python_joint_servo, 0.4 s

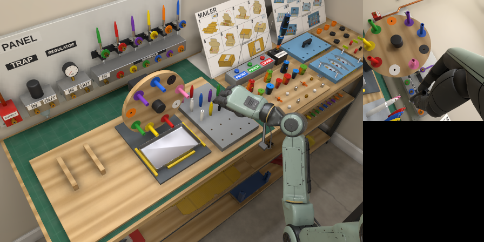R joints 108 15 118 55 -64 -65, 72 -616 983, 12 -80 -59, 65 -39 65, 0, tips 19 41 148, 22 68 150, 8 52 77, -13 50 69. Torso joints 513. Base. Camera 517 27 1732, -28 -61 -74, -92 39 3
arm.servo_j([1.888, 0.255, 2.066, 0.957, -1.118, -1.139])
arm.gripper.move(0.000)
arm.move_thumb(0.019, 0.041, 0.148)
arm.move_index(0.022, 0.068, 0.150)
arm.move_middle(0.008, 0.052, 0.077)
arm.move_ring(-0.013, 0.050, 0.069)
torso.move(0.513)
base.move(0.000, 0.000, 0.000)

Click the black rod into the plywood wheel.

arm.servo_j([1.772, 0.175, 2.011, 1.394, -0.831, -1.729])
arm.move_thumb(0.021, 0.050, 0.145)
arm.move_index(0.024, 0.059, 0.147)
arm.move_middle(0.008, 0.054, 0.076)
arm.move_ring(-0.013, 0.052, 0.068)
